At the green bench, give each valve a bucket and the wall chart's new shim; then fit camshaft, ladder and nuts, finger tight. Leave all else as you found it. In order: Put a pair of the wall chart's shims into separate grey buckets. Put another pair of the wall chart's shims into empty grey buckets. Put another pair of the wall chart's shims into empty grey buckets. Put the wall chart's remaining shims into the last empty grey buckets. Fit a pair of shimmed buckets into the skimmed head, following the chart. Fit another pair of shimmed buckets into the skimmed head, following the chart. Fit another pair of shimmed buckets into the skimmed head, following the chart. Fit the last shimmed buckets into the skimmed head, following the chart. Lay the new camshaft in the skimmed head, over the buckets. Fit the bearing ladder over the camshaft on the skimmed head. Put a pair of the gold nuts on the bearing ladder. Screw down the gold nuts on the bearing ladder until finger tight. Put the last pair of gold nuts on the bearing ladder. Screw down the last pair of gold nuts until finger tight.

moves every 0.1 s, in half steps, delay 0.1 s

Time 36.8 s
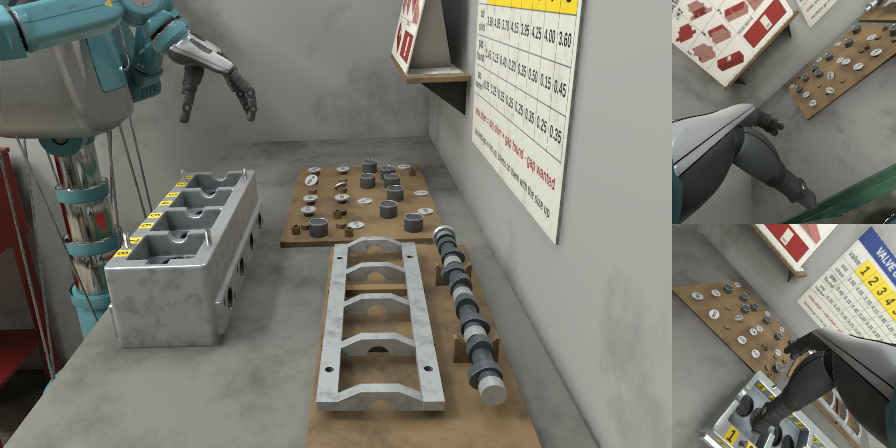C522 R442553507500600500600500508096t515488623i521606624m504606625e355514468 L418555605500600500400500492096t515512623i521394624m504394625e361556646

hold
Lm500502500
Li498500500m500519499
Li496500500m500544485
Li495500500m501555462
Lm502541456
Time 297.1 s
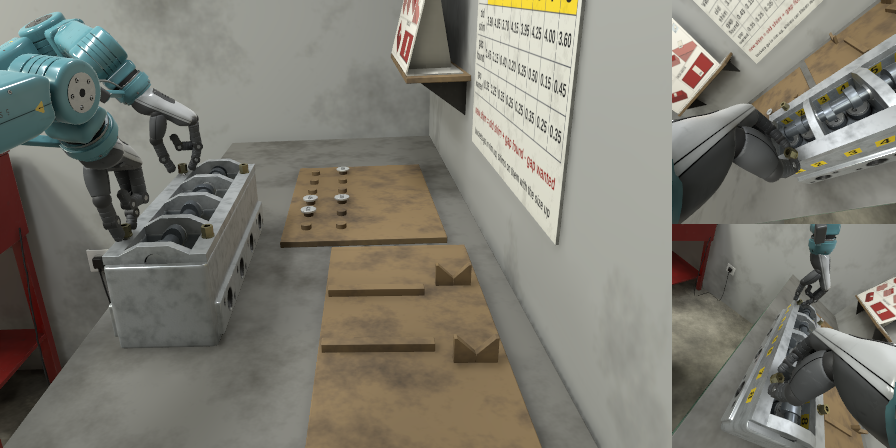C522 R424572425500600500507500600010t515529624i516565625m507543574e396534336 L425572497499600500407500464010t515471624i515435626m507458572e357520546

R498500501500388500500 L500500500500390500500
R500502500500386500500e532510602 L500500500500390500500m500499501e558480418
R500502500499386498500t500505500i500496500 L499502498500390500500t500496500i500506500m500499501e545470411
R498500501499386498500 L500500500500390500500e539476413
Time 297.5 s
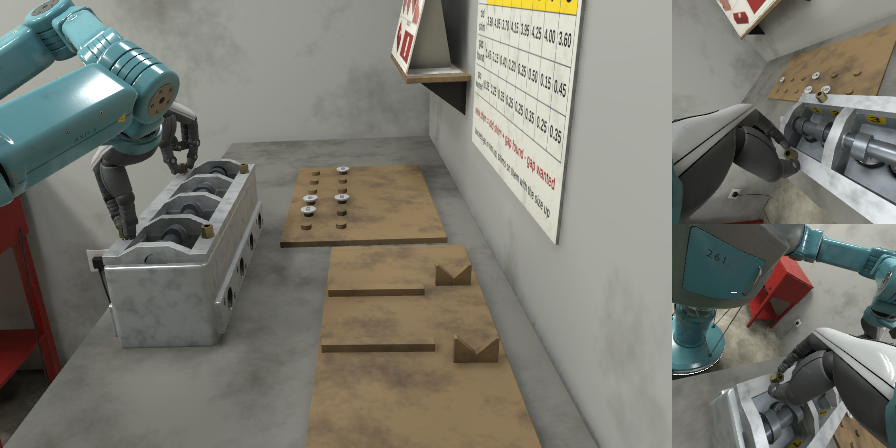C522 R424572425499600501433499574010t515529624i516565625m507543574e404540353 L425572497499600500460499408010t515471624i515435626m506457573e369514530

R498500501499400498500i500496500e504486602 L500498500502404499500t500496500i501506500e528484425
R501502502497428497500t500499500i500496500e498472574 L500500500502432499500t499496500
R502500499497478497500t500499500i500496500e494466521 L500498500500480500500t500499500i501504499
R499498498497546497500t500504499i500497499 L500500500500546500500t501493498i501509497m500500498
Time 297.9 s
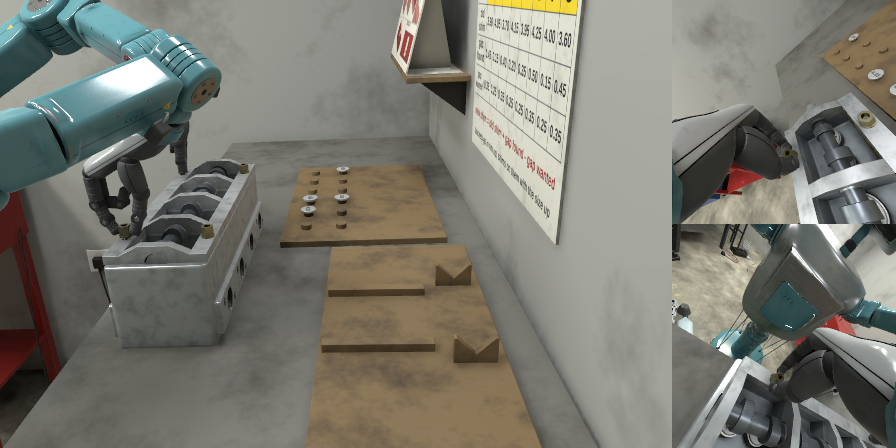C522 R424572425499600501401499513004t515533624i516561625m507543574e405537373 L425572497500600500527500404004t515467624i516440626m506456574e376510515

R500500497499596498500t501511497i501492497m500500497e494490405 L500500500500592500500t502487496i502514495m500500497e461480547
R502500499500612500500t502516495i503487495 L500500497500608500500t501485494i502515494m500500497
R502500499500616500500i502486495m500500497e476484386 L499498498500610500500t501485495i502516494m500500497
R500498500500616500500m500500497 L500498500499610498500m500500497
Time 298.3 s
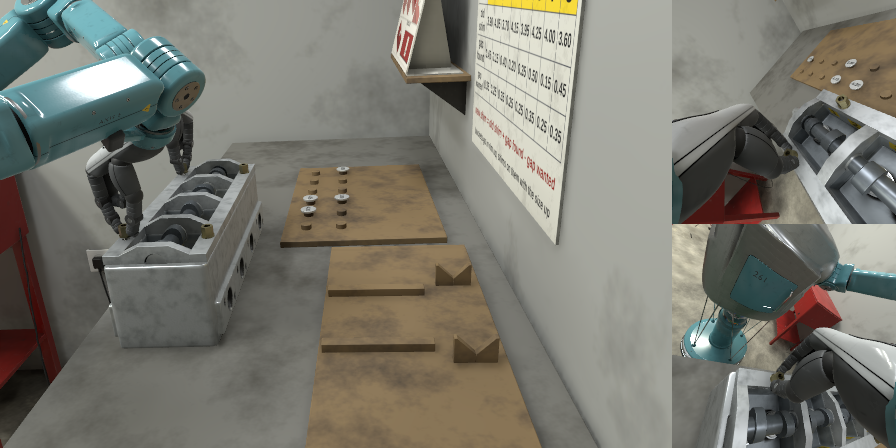C522 R424572425500600500421500562001t514535624i516559625m507544572e404534358 L425572497500600500475500403002t516466624i516442625m506456571e370507523

R499498498500614500500i502486495m500500497e458464409 L499498498499610498500m500500497
R500498500502612499500m500500497 L499498498500608500500m500500497
R500498500502608499500m500500497 L499498498500602500500
R500498500502598499500e455428475 L500498500500594500500m500500497
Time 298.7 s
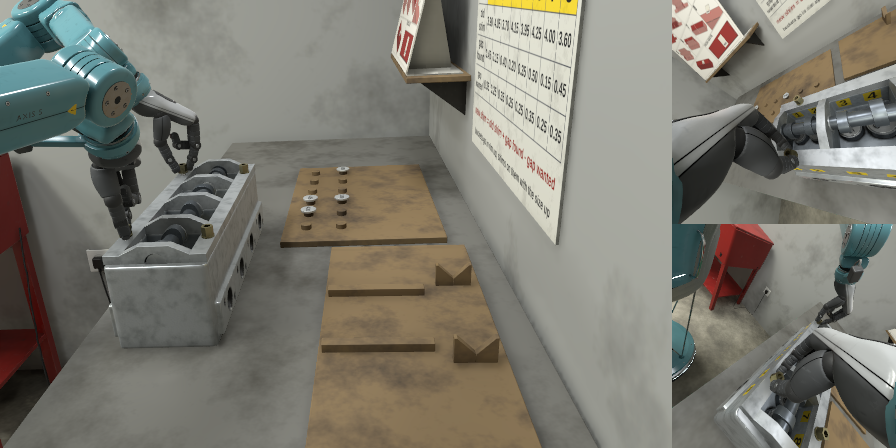C522 R424572425500600499492501600001t514535624i516559625m507544568e395526339 L426572497500600500413500452002t516465624i516442626m506456568e357512541

R498498501502590499500t503514495m500500497 L498498501498586501500
R498498501502588499500 L498498501498582501500m500500497
R498498501503586500500t503515495m500500497 L498498501500582500500
R497498500501584502500e484450543 L498498501500582500500
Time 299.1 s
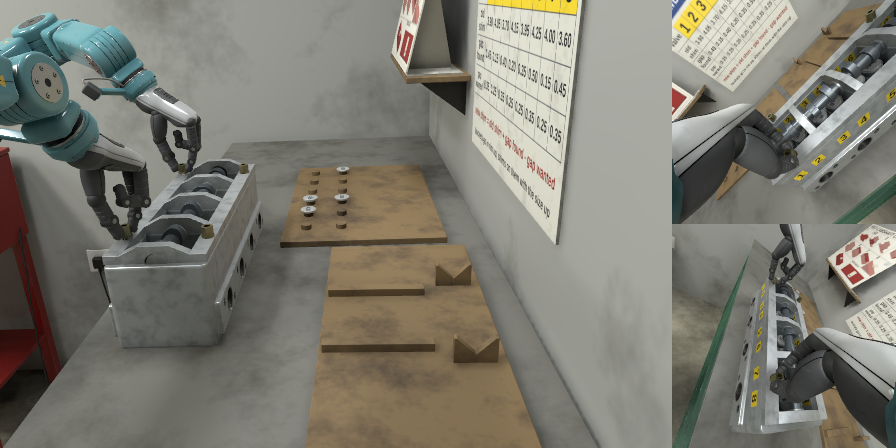C522 R424572425500600499558501582001t515535624i517558625m507544565e387511338 L425572497500600500401500515002t516465624i516442626m506456565e349522552

R498498501500588500500e498464552 L500498500500586500500m500499498
R498498501500594500500m500501499 L500498500500590500500e527552503
R500498503500600500500e504468587 L500498503500596500500
R500498503500608500500e511480599 L500498503500604503500e558538476
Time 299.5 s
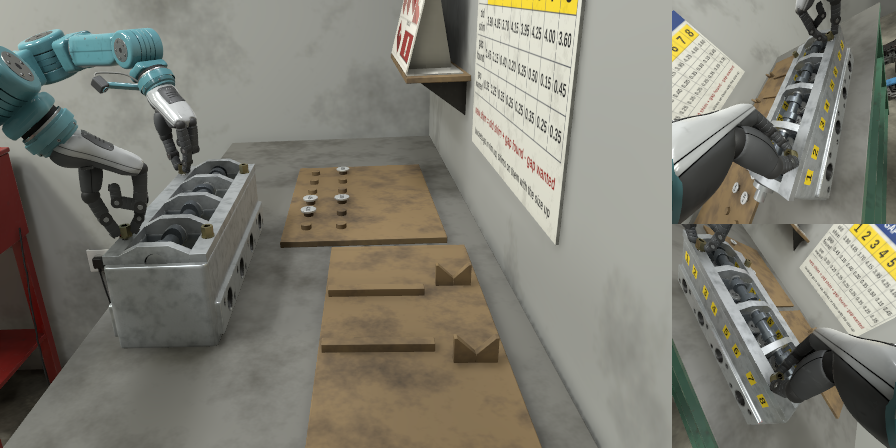C522 R424572425499600500595500531001t514535624i516559625m507544563e385501349 L425572497500600501429500570003t516466624i516442626m506455563e350531555

R500498503499614498500e518496603 L500498500501610502500
R500498503499616498500e521512601 L498500501500612500500
R501498502500614500500 L501498502500612500500
R501498502500614500500t504515495i501488495 L501498502500610500500e575494419
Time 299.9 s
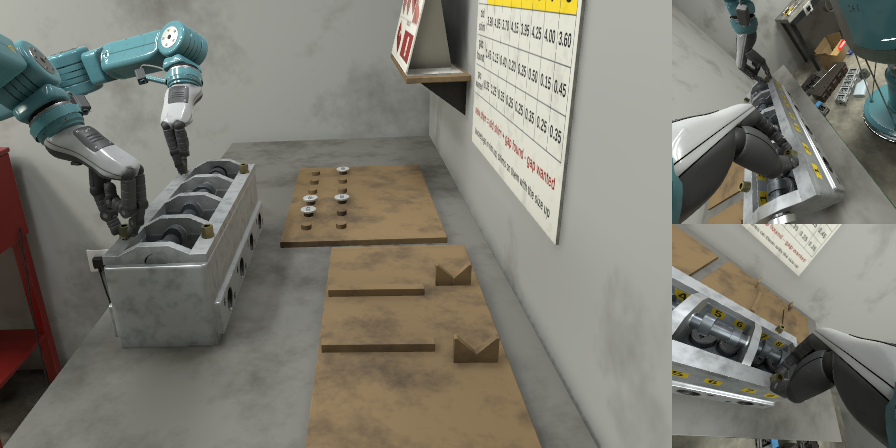C522 R424572425500600500588500452002t514534624i517558625m507545563e388500369 L425572497500600500500500600002t516465624i516442626m506455562e364537547

R500498503498596501500t502507498i500494498 L500498500502592499500t500494498i501508498
R498498501498566501500t501500500i500501500 L500498500502564499500t500501500i500499500
R498498501500536503500t501499500 L500498500503536500500
R498500501500516503500t501499500i501502500 Lt500501500i500499500
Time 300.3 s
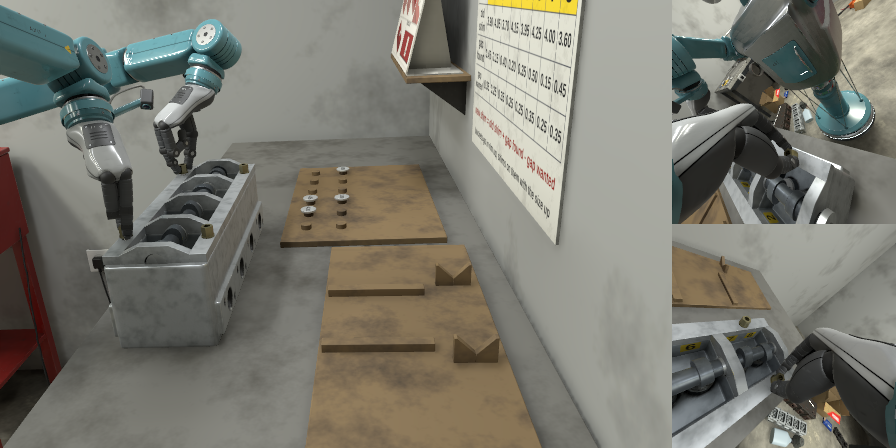C522 R424572425501600500539500408003t513533624i516559625m507545563e389504384 L425572497500600499561501579004t516466624i516441626m506455562e377536533

Rt501498500i500502500 Lt500502500i500499500
Rt501497500i500503500 Lt500503500i500497500
L500500500500500500500t500504500i500496499
Rm500500502 Lt500502500m500500501
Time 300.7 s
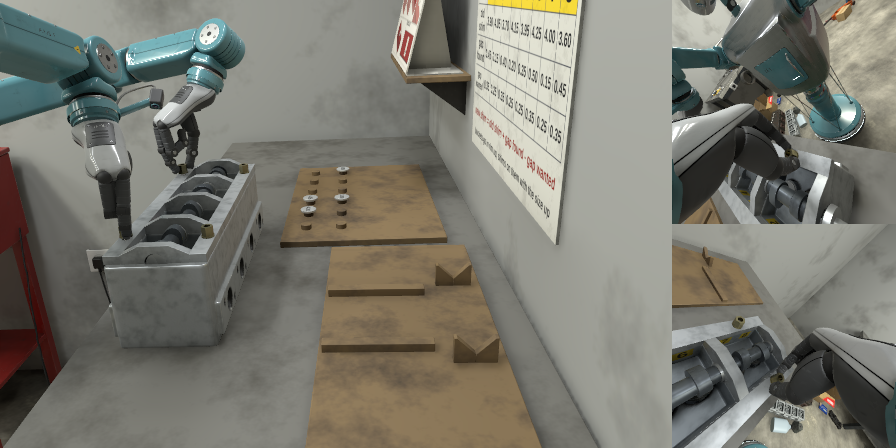C522 R424572425500600500532500405007t514531624i516561625m507545563e390505385 L425572497500600500566500575007t516469624i516438626m506455562e379536531

Ri499502500m500499506 Lt499501500m500500502
R500500500500488500500t501499500m499500507 L500502500500488500500m500501507
R500500500500448500500m499499507e491482468 L500502500500448500500m500501505e466496543
R500498500500410500500m500500505 L500500503500410500500m500501507
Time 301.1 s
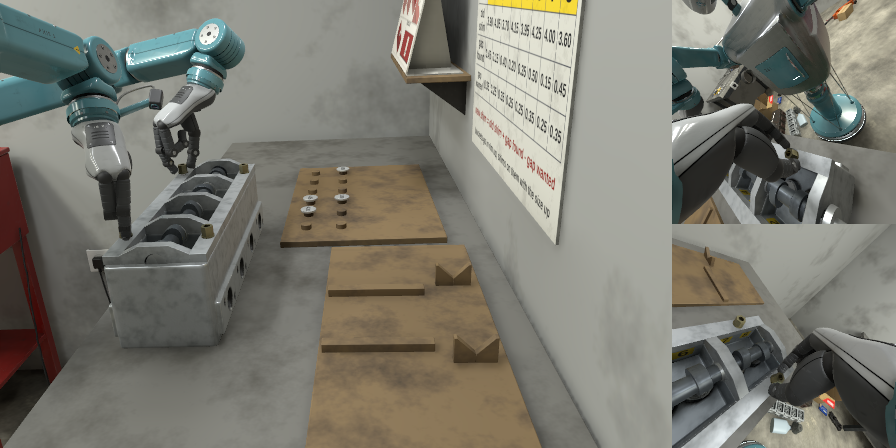C522 R424572425500600500535500406010t514529624i516564625m507544568e390504384 L425572497500600500564500577011t516471624i515435625m506455565e378536531

R498498501500392500500m500499504 L497498503500390500500m500499504
R498500501501388502500m500500502e496492403 L500498500499386498500m500499503e414494577
R500500500501386502500m500500502 L502498499499386498500m500500502
R499498498502388499500e498518388 L499498498499386498500m500500502
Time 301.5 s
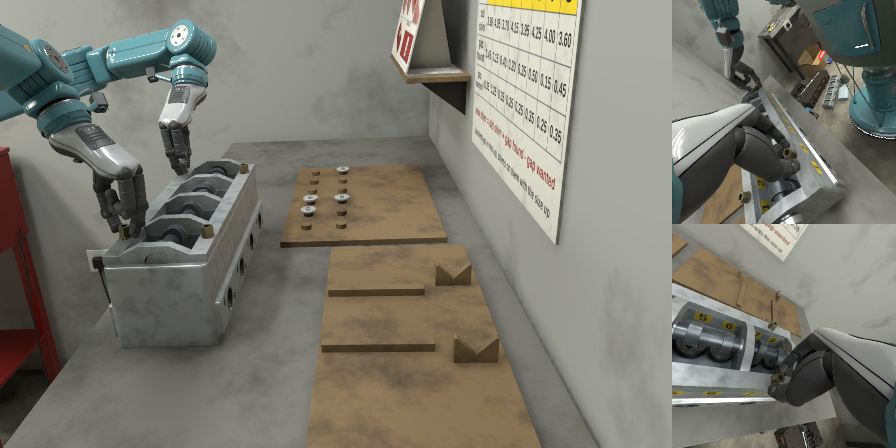C522 R424572425500600500589500454010t515529624i515565625m506543573e388501368 L425572497500600501496499600011t515471624i516435625m506456571e364535547

R499500498502396499500 L499498498499394498500
R499500498500404500500 L499498498499402498500m500500502e452468518
R502502499498406501500 L500500500497406500500
R502500499500406500500e502552432 L502500499497406500500
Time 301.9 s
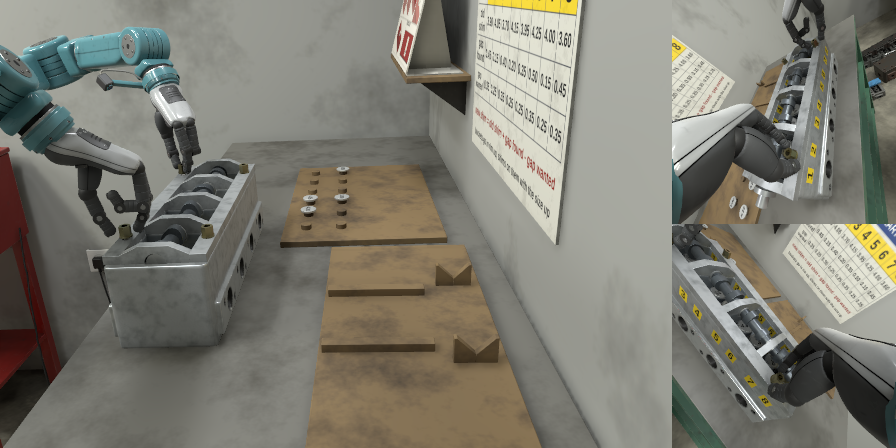C522 R423572425500600500595500530010t515529624i515565625m506543574e389507347 L425572497500600502426499568011t515471624i516435625m507456573e350530555

R502500499501406502500 L500500500499404498500
R500500500500408500500 L500498500499406498500
R503502500500408500500e531592481 L503500500499408498500e533456461
R503500500500404500500e542606503 L503500500500402500500
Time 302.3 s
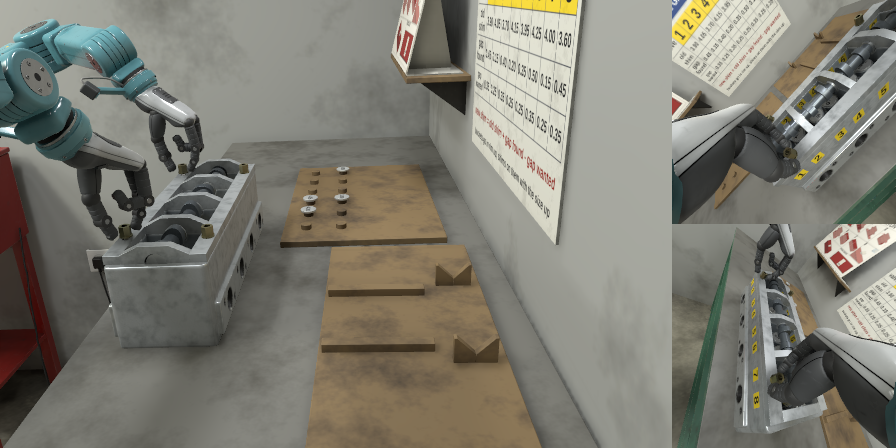C522 R423572425500600500555500584010t515529624i515565625m506543574e390519335 L425572497500600500400500506011t515471624i516435625m507456574e350523552

R502502496500396500500 L502500499500396500500
R499502498499390498500 L500500500500390500500
R498500501500386500500 L500500500500388500500e561464415
R500500503500386500500 L500500500500386500500e558468408
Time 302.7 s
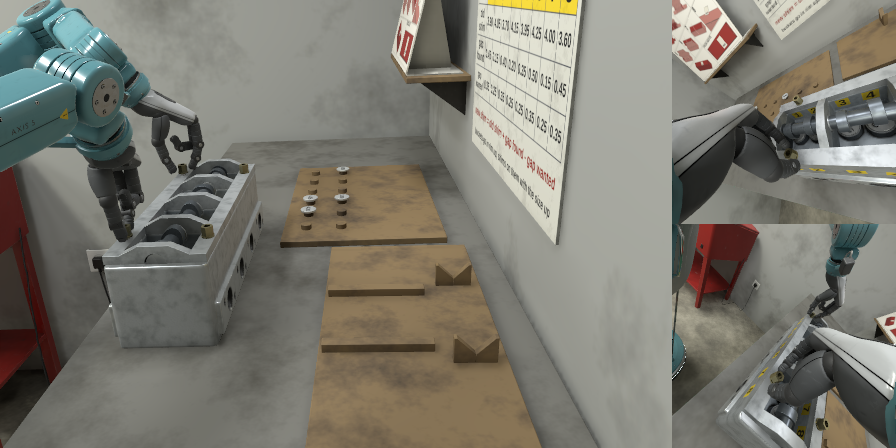C522 R424572425500600500483500599010t515529624i515565625m506543574e399537340 L425572497500600500423500436011t515471624i516435625m507456574e361514539

R501502502502386499500t500501500e529504604 L502500499500386500500
R500500500500386497500t500505500i500496500 L500500500500386500500t500496500i500504500
R498500501499386498500e511486617 L500502500500388500500e541500422
R500502503496408498500t500504500i500496500 L500502500500410500500t500496500i500504500
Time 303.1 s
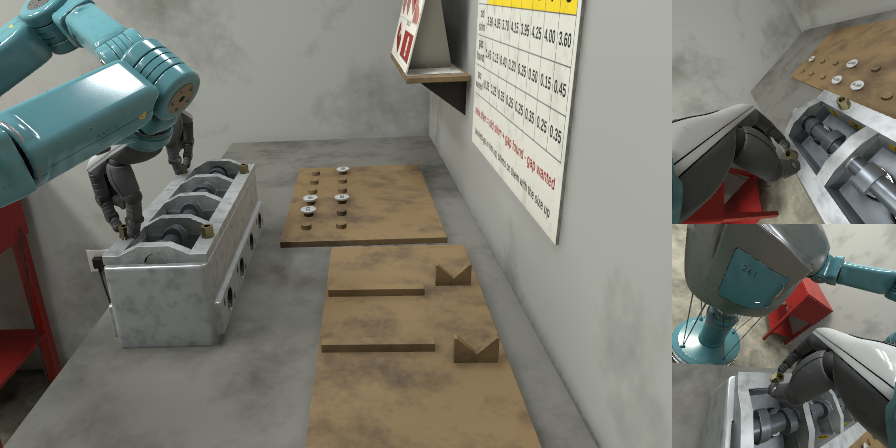C522 R424572425500600501416499554009t515530624i515564625m506543574e405539361 L425572497500600500497500400010t515470624i516435625m507456574e373511521

R500500500497440497500i500496500e497468564 L499498498500440500500t500501500i500504500
R500500500497500497500t500499500i500498500 L500502500500502500500i500504500
R502500499497564497500t501505499i501496499m500500499e496482435 L500502500500566500500t500498500i500502500e474478528
R500502497499602498500t501510497i502490497m500500497 L500500497500604500500t500491498i501506498m500500498
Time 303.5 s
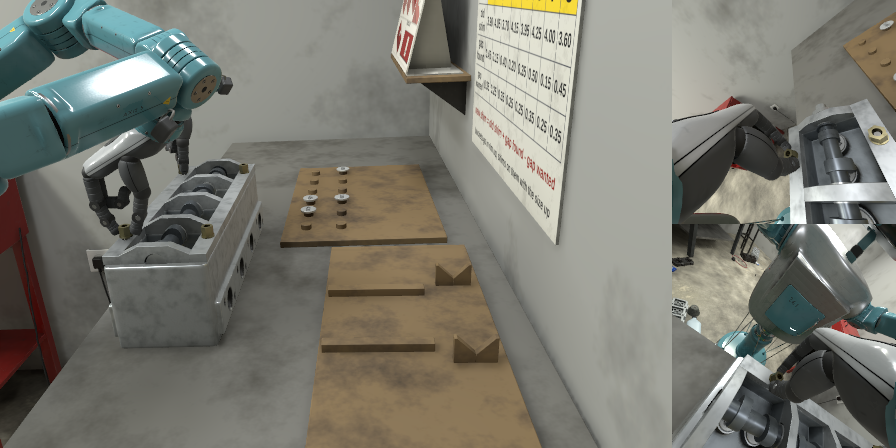C522 R424572425500600500401500516004t515533624i515561626m506543574e405535373 L425572497500600500536500407006t515469624i516440626m507456574e377511514

R500500497500614500500t502516495i503485495e483490383 L499498498500614500500t501485496i502512495m500500497
R502498499500616500500m500500497 L500498500500614500500t501485495i503515494m500500497
R499498498500616500500t504515495i502485494m500500497e462474395 L500498500499612498500t501485495i503515494m500500497
R499498498502614499500m500500497 L500498500499610498500i502514495m500500497
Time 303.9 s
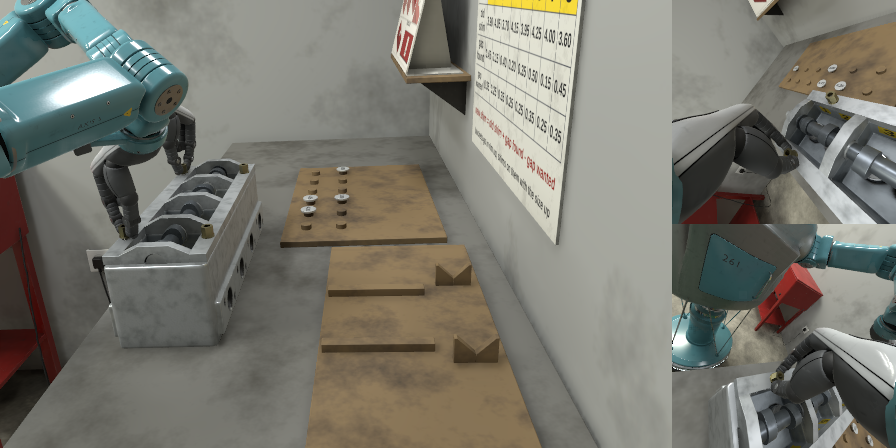C522 R424572425500600499441501581001t513535624i517559625m506543571e402533350 L425572497499600500458500409002t516466624i516442625m507456572e367508527

R500498500502612499500m500500497e452448433 L500498500500610500500m500500497
R500498500503604500500 L499498498500602500500m500500497
R499498498503594500500t506515495i502487495m500500497e456424483 L499498498500594500500
R500498500502588499500 L500498500500590500500m500500497
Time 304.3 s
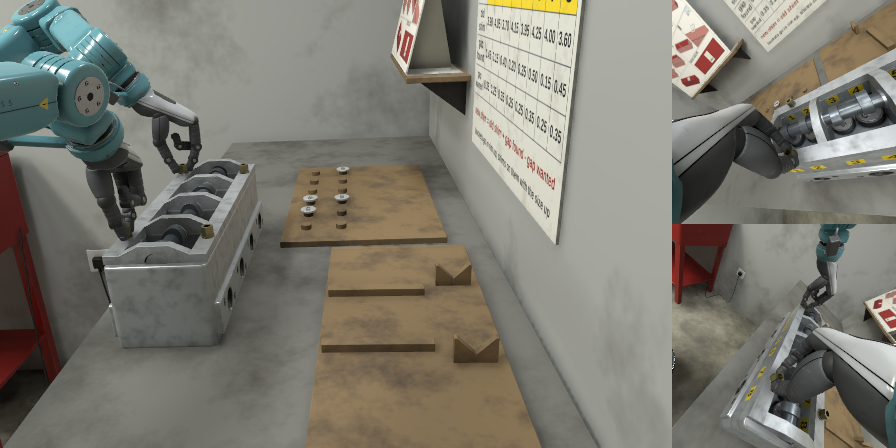C522 R424572425500600499518501598001t513535624i516558625m507544568e393523336 L425572497500600500406500466002t516465624i516441625m507456568e355515545

R498498501502588499500m500500497 L500498500500588500500
R498498501502588499500 L500498500500586500500t500487496m500500497
R498498501500590500500e492458546 L500498500500588500500
R498498501500592500500m500501498 L500498500500592500500m500499497e510550512
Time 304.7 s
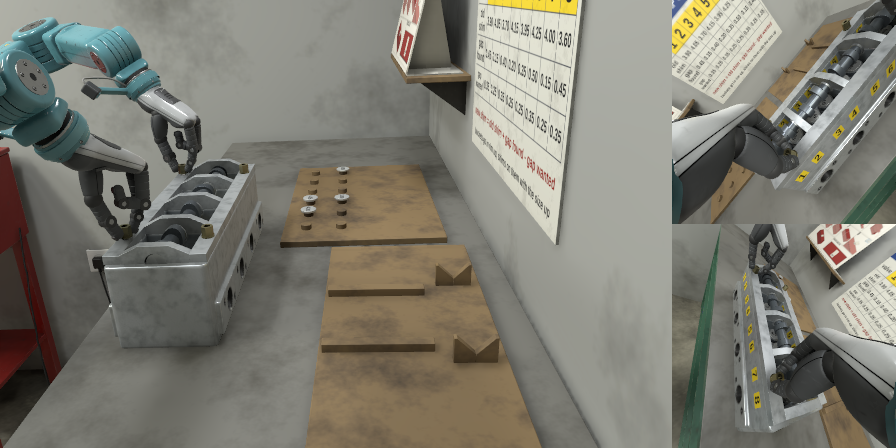C522 R424573425500600500573500568001t514535624i517558625m507544565e385506340 L425572497500600501405500530002t516465624i516441625m507456565e348524553

R498498501502596499500 L500498500500594500500e531558502
R500498503500602500500 L498498501500600500500
R501498502500606500500 L498498501500606500500
R501496502500610500500e523504597 L500498500500612500500
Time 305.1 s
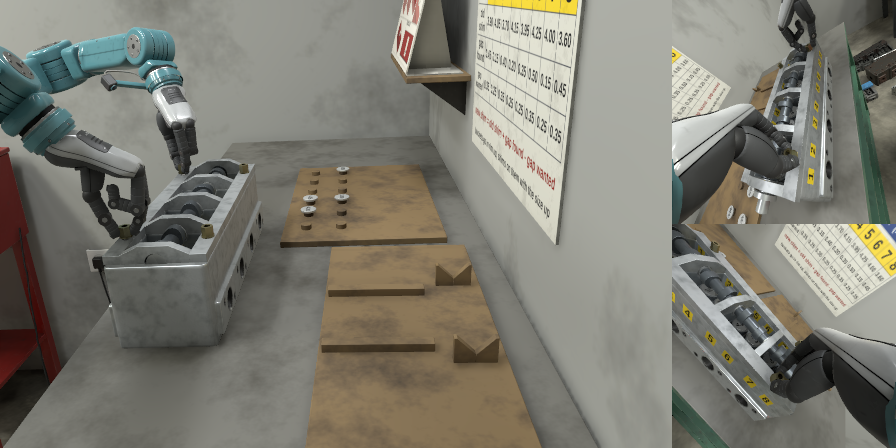C522 R424573425500600500600500505002t514535624i517558625m507545563e384499356 L425572497500600500446500584003t516465624i516442625m507455562e354534554

R500498503500614500500e533526590 L500498500500614500500
R500498503500614500500 L500500500500614500500
R500498503498612501500t505513496i501491497 L500500500500610500500t499489497i502512496e578498416
R500498503498588501500t502505499i500496499 L500498500502586499500t500496499i501505499
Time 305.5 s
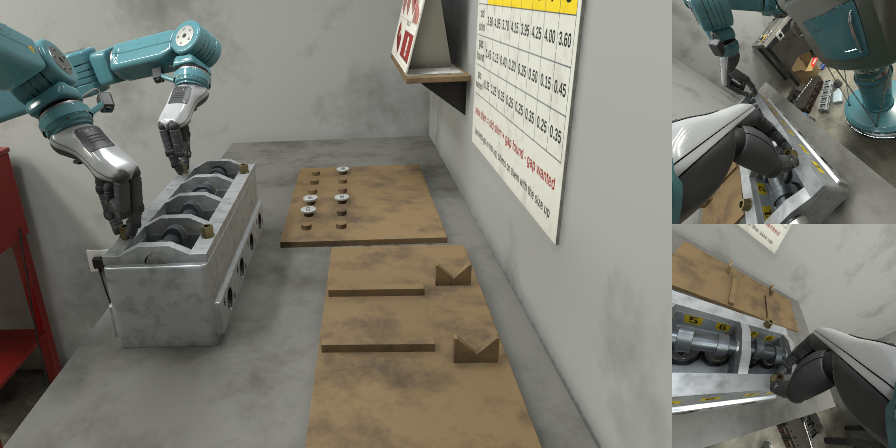C522 R424572425500600501572500430002t514534624i517558625m507545563e389501375 L425572497500600499525501597003t516465624i516441625m507455562e370537542

R498498501498556501500t500499500i500501500 L500498500503556500500t500501500i500499500
R498498501498528501500t500498500 L498498501503528500500
Rt500498500i500501500 L501500502503510500500t500501500i500498500
R498500501501502502500t501498500i500502500 Lt500502500i500498500
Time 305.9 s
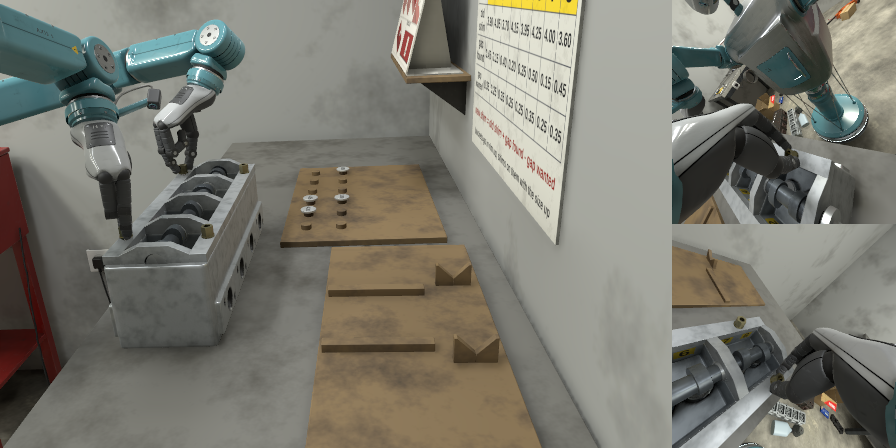C522 R424572425501600500533500406005t513532624i516559625m507545563e390505385 L425572497500600499565501576005t516467625i516440625m507455562e378536531

Rt500498500i500503500 Lt500503500i500496500
Rt500498500
Rt501498500m500500502 Lm500501503
Ri499502500m500499506 Lt499501500m500500504
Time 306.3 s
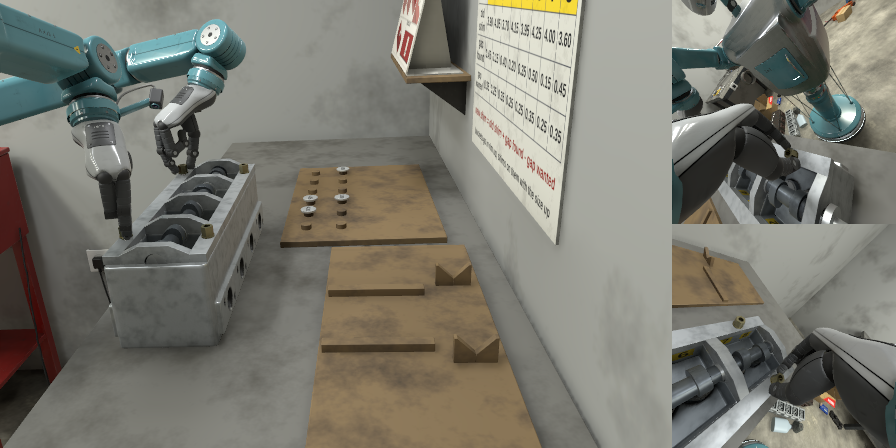C522 R424572425500600500533500405008t514530624i516562625m507545563e390505385 L425572497500600500566500575010t516470625i516436625m507455562e379536530

R498500501m500500507 Lt499501500m500500505
R497500503m500499506 Lm500503506
Rm499501504 Li499500500m499501506
R498500501500496500500m500500502 L500500500500496500500m499500505
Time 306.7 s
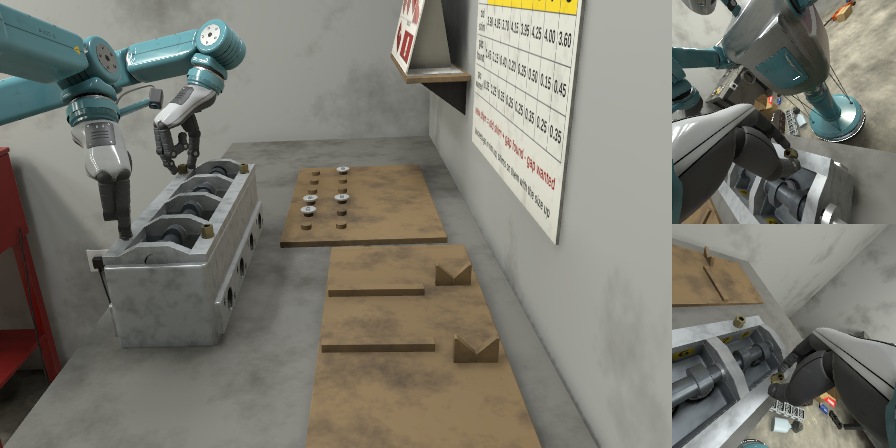C522 R424572425500600500533500405010t515529624i515564625m507544570e390505385 L425572497500600500566500575010t516471625i516435625m507456568e379536531

R500500500500458500500m500500502 L500500500500458500500m500499503e473496536
R500500500500414500500m500500502 L500500500500416500500m500500502
R497498500500392500500m500500502e494480420 L497498500499394498500m500500502
R500498500500388500500m500500502 L497498500499388498500
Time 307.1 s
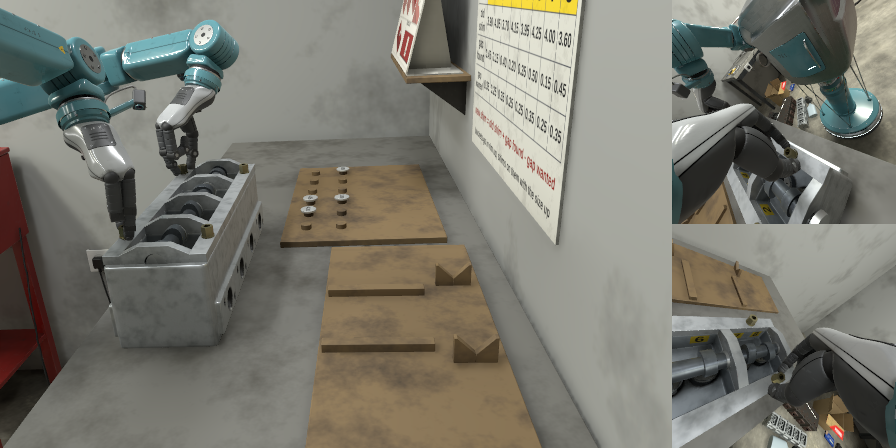C522 R424572425500600500560500420010t515529624i515564625m507544572e390503379 L426572497500600501540500591010t515471625i515435626m506456573e373536538

R500500500500388500500e499502398 L500498500499386498500e416490570
R500502500500388500500 L502500499499386498500
R499500498500394500500e499530392 L499498498499392498500
R499500498501398502500 L499498498499398498500
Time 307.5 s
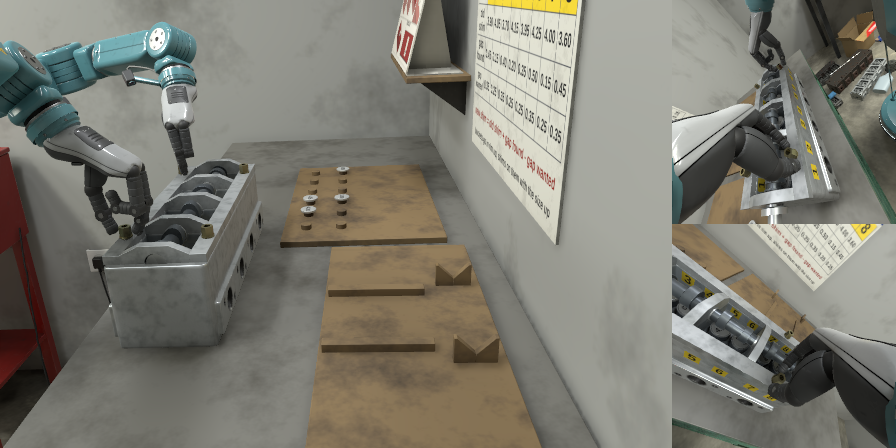C522 R423572426500600500600500491010t515529624i515564625m507544574e389503358 L425572497500600501460499592010t515471625i515435626m506456574e356534552

R502500499501402502500e498546412 L500498500497402500500e465472509
R502502499500406500500 L502500499497406500500
R502500499500406500500 L500500500499408498500
R502500499500408500500 L500500500499408498500e516464478
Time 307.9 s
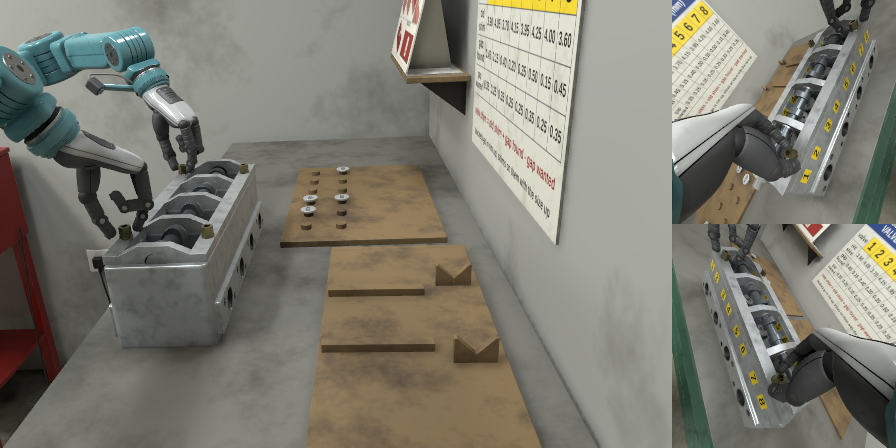C522 R423572425500600500580500559010t515529624i515564625m507544574e389513340 L425572497499600501409499542010t515471625i515435626m506456574e349529555

R503500500500408500500e524578476 L502500499500408500500
R501500502500404500500e540608497 L502498499500404500500
R502502499500396500500 L502500499500398500500
R502502499500390500500 L503500500500392500500e561456426
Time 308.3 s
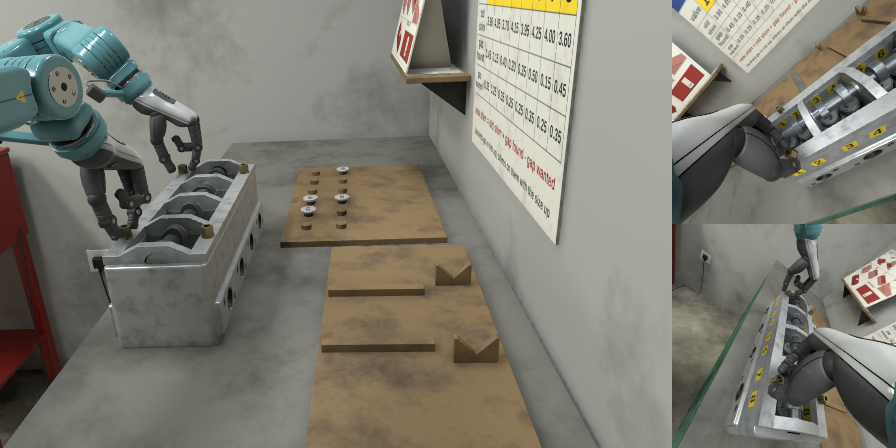C522 R423572426500600500525500597010t515529624i515564625m507544574e395530335 L425572497499600500403499476010t515471625i515435626m506456574e355520548

R498500501500388500500 L500500500500388500500
R498502501500386500500 L500500500500386500500
R500502500500386500500i500501500e529508604 L500502500500388500500t499499500i500501500e554480413
R501500502499386498500t500505500i500496500 L500502500500388500500t500495500i501506500e543474410
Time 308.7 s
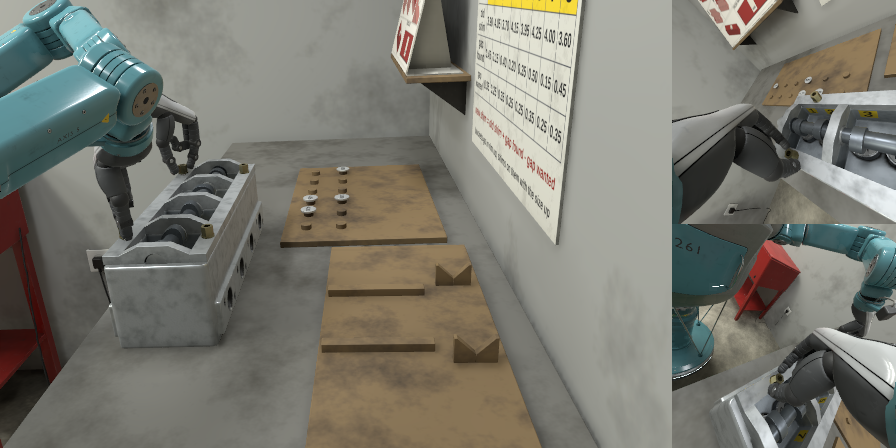C522 R423572425499600500446500584010t515529624i515564625m507544574e403540349 L425572497500600500451500413010t515471625i515435626m506456574e368514532

R498498501500386497500i500496500e510484616 L499498498500388500500e533480413
R498500501499404498500 L499500498500406500500t500495500i501506500
R500502500497434497500t500499500i500496500e497474564 L500502500500436500500t500497499i500503499
R500502500497494497500i500496500e495470504 L500502500500494500500t500492497i501509497m500500498
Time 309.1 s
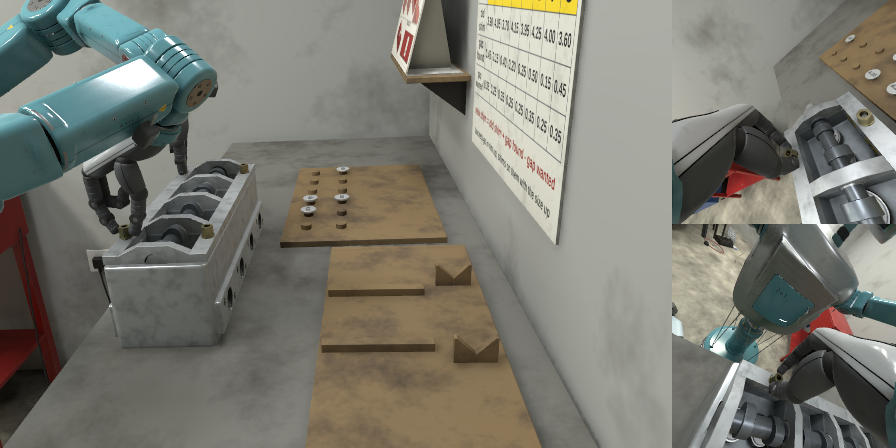C522 R423572425499600501402499521006t515532625i516561625m507544574e405539371 L425572497500600500527500404004t515467625i516440626m506456574e376511515

R500500500497560497500t500502500i500500499e496480440 L500500500500560500500t502486495i502513495m500500497e477482525
R500500497499600498500t501508498i501496498m500500499 L500500500500600500500t502485495i502513495m500500497
R502500499500614500500t502514496i502490496m500500497e483492383 L500500500500612500500t502485495i503514495m500500497
R500498500500616500500t503517495i502486496 L500498500500614500500t501485495m500500497
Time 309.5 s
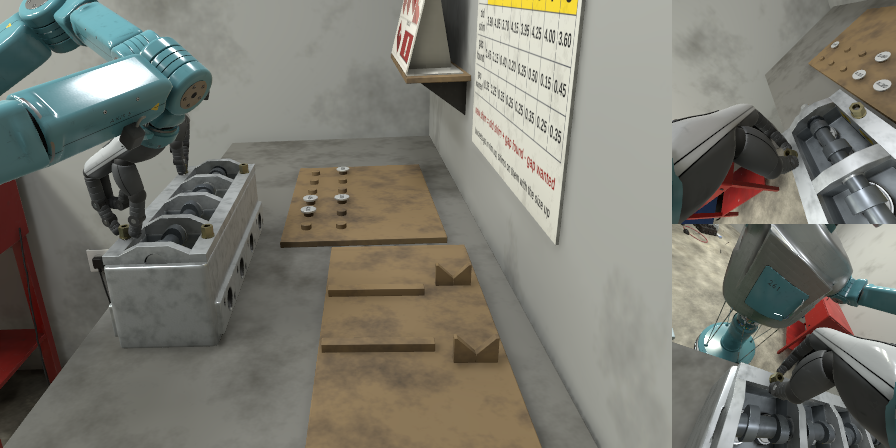C522 R423573425500600500412500548005t514532625i516559625m507544574e404535363 L425573497499600500498500400002t516466624i516442625m506456572e373509519

R499498498500616500500m500500497e464476394 L500498500499612498500m500500497
R499498498500614500500i502487495m500500497 L500498500499610498500i501514495m500500497
R497498500502612499500m500500497 L499498498500608500500
R498498501502604499500m500500497e452436451 L499498498500602500500t502485495m500500497
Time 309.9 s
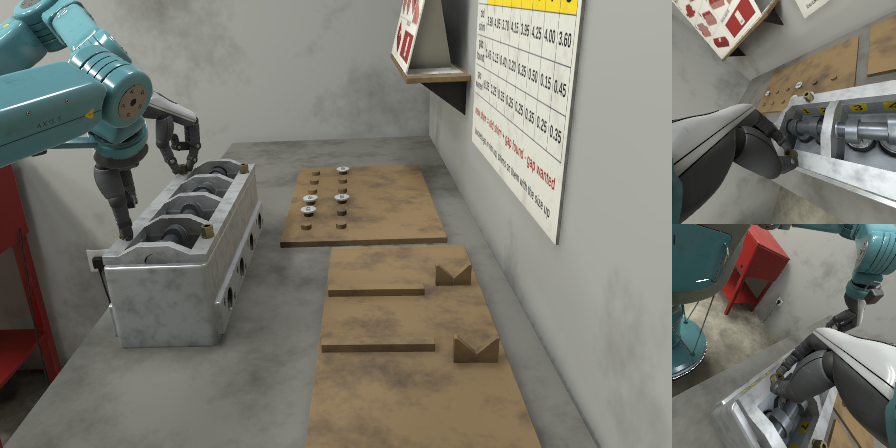C522 R424573425500600499477501597002t513534624i516558625m507544570e398530341 L425573497500600500425500434002t515465624i517442625m506456568e361511537

R498498501503596500500m500500497 L498498501500594500500
R497498500502590499500 L498498501500588500500m500500497e457538548
R496498501502588499500t504515495m500500497 L500500500500586500500
R496498501502588499500 L500498500500586500500
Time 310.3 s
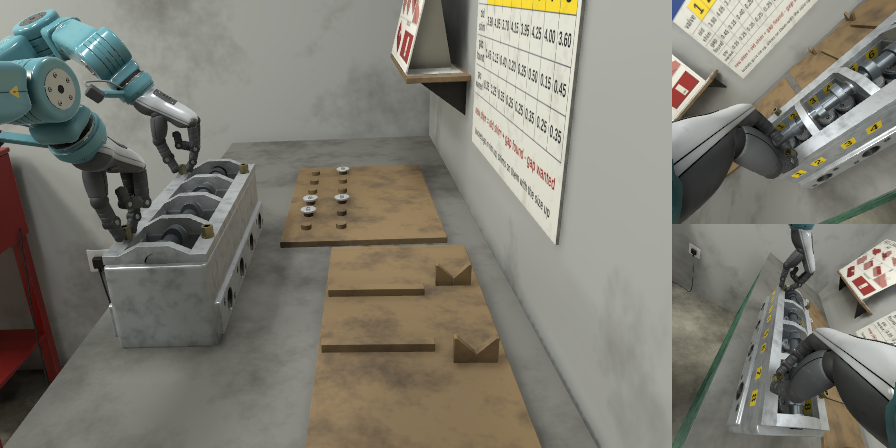C522 R424573425499600499547501588002t514534624i516558625m507544567e389516336 L425573497500600501400500499002t515465624i516441625m506456565e351520551

R497498503502590499500m500500497e488450547 L500498500500588500500m500499498
R497498503500592497500e502468557 L500498500500590500500e510548512
R497496503500594497500 L500498500500594500500
R498496504499600498500 L498498501500600500500
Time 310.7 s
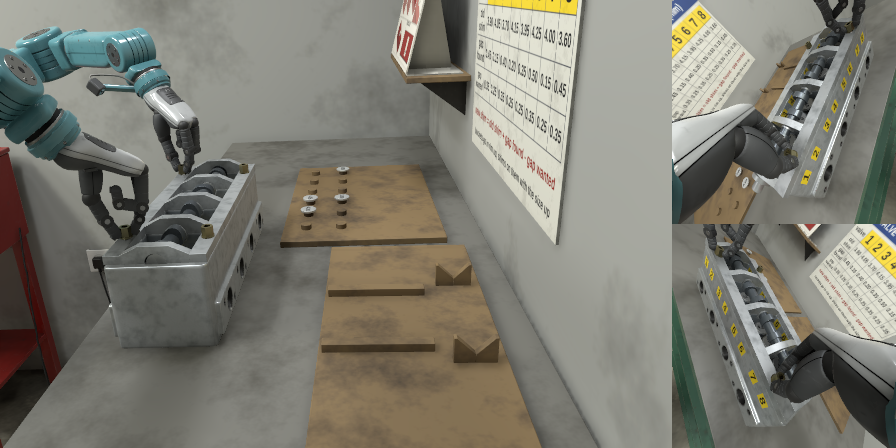C522 R424573425499600500591501541002t514535624i516559625m507544564e386505345 L425573497500600501419499559002t515465624i516442625m507455563e349529555

R498496504499606498500e497462606 L498498501500604500500e557536472
R498496504500610497500e507486605 L500500500500610500500
R500498503500612497500 L500500500500612500500
R500498503500614497500 L500498500502612499500
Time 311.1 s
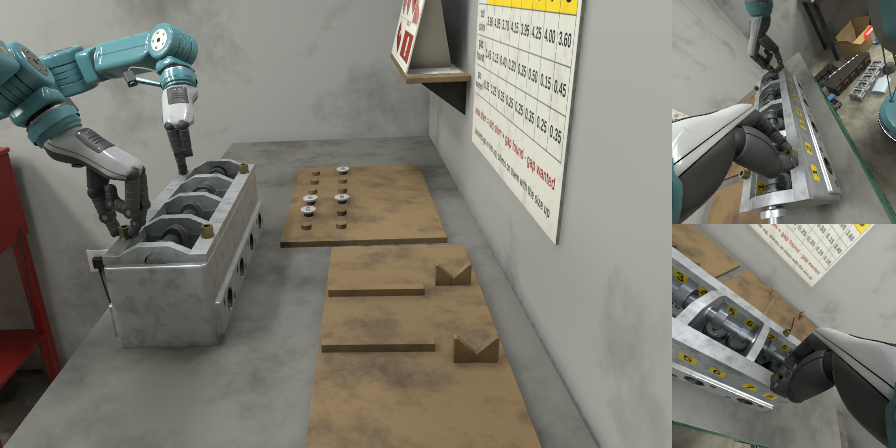C522 R424573425499600500594501467002t514535624i516559625m507544563e387500365 L425573497500600500482500598002t516465624i516441625m507455563e361537550

R498496504499612498500t503511496i502488496m500501499 L498498501502610499500t500488496i502513495e575490419
R498496504499588498500t501505499i501495499m500501500 L500498500500588500500t500495498i501505498
R500496503499560498500t500499500i500500499m500499500 L500498500503560500500t500501500i500499500
R500496503500532497500t500498500i500500499m500499501 L498498501503532500500t500501500i500499500
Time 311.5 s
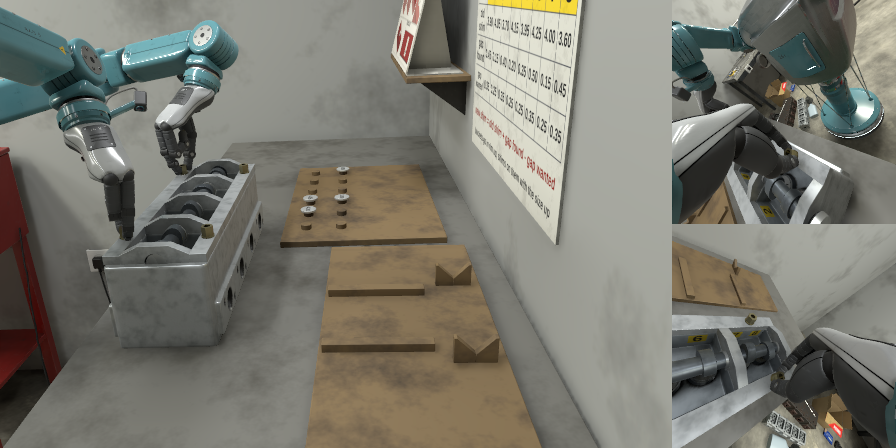C522 R423573425499600500545500411002t514535624i516560625m507545563e389503383 L425573497500600499555501584003t516465624i516441625m507455563e376536534

Rt500498500i500501499 Lt500501500i500498500
Rt500497500i500501500 Lt500502500i500498500
R498500501 Lt500503500i500497500
Lt500503500
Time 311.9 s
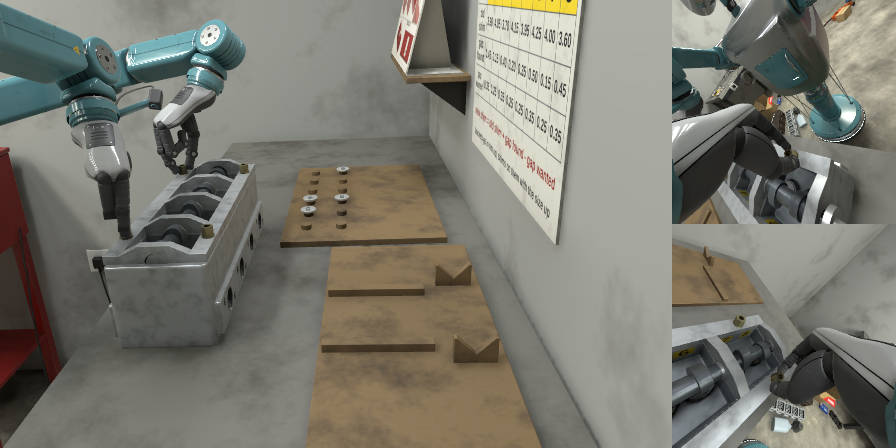C522 R423572425500600500532500405006t514533624i516563625m507544564e389504385 L425572497500600500566500575007t516468624i516438625m507455563e379536531

Li499498500m500501505
R502500499 Lt499501500m500501504
R500500497 Lm500501508
R500500497 Lm500500505
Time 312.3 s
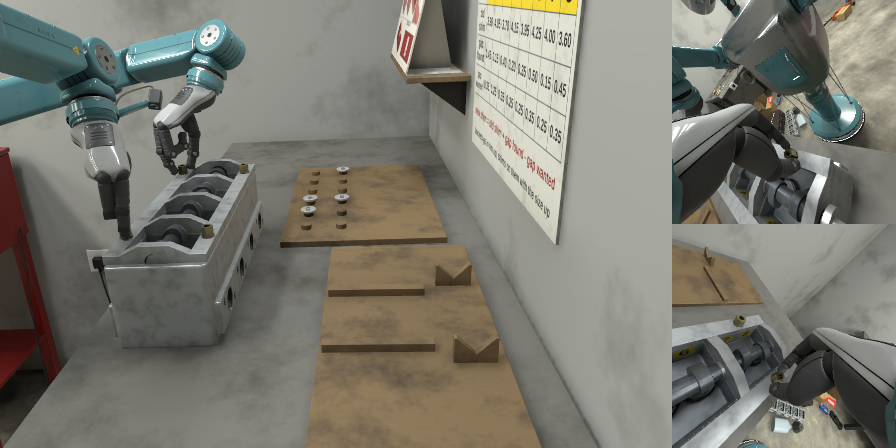C522 R423572425500600500533500405008t514531624i516563625m507544564e389504385 L425572497500600500566500575010t516470624i515435626m507456566e379536531

R502500499500498500500t500499500m500500501 L500500500500498500500m500499504
R502500499500464500500t501498500m500500502 L500500500500462500500m500500502
R500500500500418500500i500501500m500500507 L500500500499418498500m500500502e447498570
R498498501500392500500m499500505 L498500501499394498500m500500502
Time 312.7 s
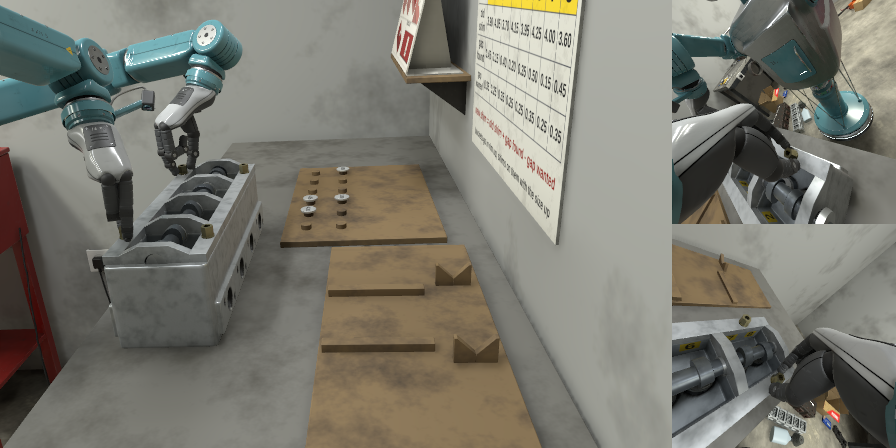C522 R424573425500600500550500413009t514530624i516563625m507544565e389503383 L426573497500600501550500586010t515471624i515435626m507456571e377537533

R497498500500388500500e492486409 L498498501500386500500m499500502
R500500500500388500500m500500502 L502500499500384500500e414488569
R502500499500388500500m500500502 L502500499499386498500m500500501
R499500498500392500500m500500502 L499498498497392497500m500500501
